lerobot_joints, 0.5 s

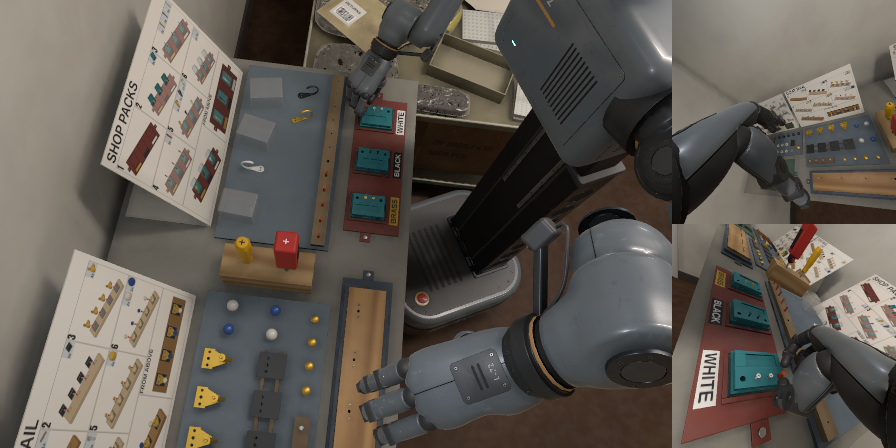R joints -46 57 -24 120 19 -10 9, 259 -285 24, 6 8 -100, 87 48 9, 6, tips 18 30 107, 25 61 109, 6 44 75, -13 40 67. L joints 21 87 14 124 84 -91 39, 501 347 557, 0 0 -100, -100 0 0, 96, tips 17 13 122, 29 -106 123, 6 -107 125, -18 -107 121. Torso joints 813. Base. Camera 628 347 1097, -17 -32 -93, -94 34 6
{"right_j1.pos": -45.7, "right_j2.pos": 56.6, "right_j3.pos": -24.0, "right_j4.pos": 119.7, "right_j5.pos": 19.2, "right_j6.pos": -10.2, "right_j7.pos": 8.5, "right_grip.pos": 6, "right_thumb_x.pos": 17.6, "right_thumb_y.pos": 29.8, "right_thumb_z.pos": 107.5, "right_index_x.pos": 25.2, "right_index_y.pos": 61.1, "right_index_z.pos": 108.8, "right_middle_x.pos": 5.6, "right_middle_y.pos": 43.6, "right_middle_z.pos": 74.7, "right_ring_x.pos": -13.1, "right_ring_y.pos": 40.0, "right_ring_z.pos": 66.9, "left_j1.pos": 21.1, "left_j2.pos": 87.1, "left_j3.pos": 13.5, "left_j4.pos": 124.0, "left_j5.pos": 83.6, "left_j6.pos": -90.5, "left_j7.pos": 38.8, "left_grip.pos": 100, "left_thumb_x.pos": 16.9, "left_thumb_y.pos": 12.6, "left_thumb_z.pos": 122.0, "left_index_x.pos": 29.1, "left_index_y.pos": -106.0, "left_index_z.pos": 123.5, "left_middle_x.pos": 5.6, "left_middle_y.pos": -106.9, "left_middle_z.pos": 124.6, "left_ring_x.pos": -18.0, "left_ring_y.pos": -107.0, "left_ring_z.pos": 121.0, "t1.pos": 813.1, "forward.pos": 0.0, "left.pos": 0.0, "turn_left.pos": 0.0}

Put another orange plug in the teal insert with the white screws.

{"right_j1.pos": -37.8, "right_j2.pos": 45.8, "right_j3.pos": -25.5, "right_j4.pos": 124.0, "right_j5.pos": 12.4, "right_j6.pos": -28.3, "right_j7.pos": 12.4, "right_grip.pos": 6, "right_thumb_x.pos": 17.6, "right_thumb_y.pos": 30.8, "right_thumb_z.pos": 107.5, "right_index_x.pos": 25.2, "right_index_y.pos": 62.1, "right_index_z.pos": 108.8, "right_middle_x.pos": 5.6, "right_middle_y.pos": 43.6, "right_middle_z.pos": 74.8, "right_ring_x.pos": -13.1, "right_ring_y.pos": 40.0, "right_ring_z.pos": 67.0, "left_j1.pos": 21.1, "left_j2.pos": 87.1, "left_j3.pos": 13.5, "left_j4.pos": 123.9, "left_j5.pos": 83.6, "left_j6.pos": -90.5, "left_j7.pos": 38.8, "left_grip.pos": 100, "left_thumb_x.pos": 16.8, "left_thumb_y.pos": 12.6, "left_thumb_z.pos": 122.0, "left_index_x.pos": 29.1, "left_index_y.pos": -106.0, "left_index_z.pos": 123.5, "left_middle_x.pos": 5.6, "left_middle_y.pos": -106.9, "left_middle_z.pos": 124.6, "left_ring_x.pos": -18.0, "left_ring_y.pos": -107.0, "left_ring_z.pos": 121.0, "t1.pos": 813.1, "forward.pos": 0.0, "left.pos": 0.0, "turn_left.pos": 0.0}
